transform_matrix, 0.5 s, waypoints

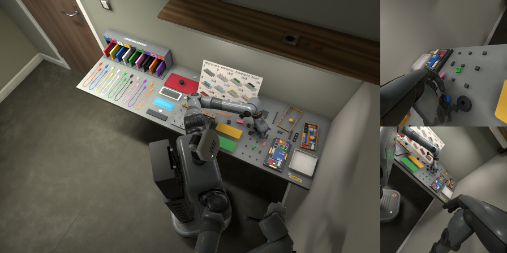R 276 -317 1180, -4 -24 -97, 65 73 -21, 96, tips 17 -13 122, 29 106 123, 6 107 125, -18 107 121. L 465 230 814, 1 0 -100, -41 91 0, 10, tips 17 -28 107, 26 -65 108, 6 -44 75, -13 -40 67. Base. Camera 14 -427 2304, 2 48 -88, 98 -20 -8
right matrix: -0.755 0.655 -0.039 0.276 0.643 0.727 -0.240 -0.317 -0.129 -0.207 -0.970 1.180; gripper: 0.096; thumb: 0.017 -0.013 0.122; index: 0.029 0.106 0.123; middle: 0.006 0.107 0.125; ring: -0.018 0.107 0.121
left matrix: -0.913 -0.408 0.005 0.465 -0.408 0.913 0.002 0.230 -0.006 0.000 -1.000 0.814; gripper: 0.010; thumb: 0.017 -0.028 0.107; index: 0.026 -0.065 0.108; middle: 0.006 -0.044 0.075; ring: -0.013 -0.040 0.067
base: 0.000 0.000 0.000

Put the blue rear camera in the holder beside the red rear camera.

right index: 0.029 0.106 0.124
left matrix: -0.909 -0.416 -0.001 0.465 -0.416 0.909 -0.004 0.231 0.003 -0.003 -1.000 0.806; thumb: 0.017 -0.028 0.108
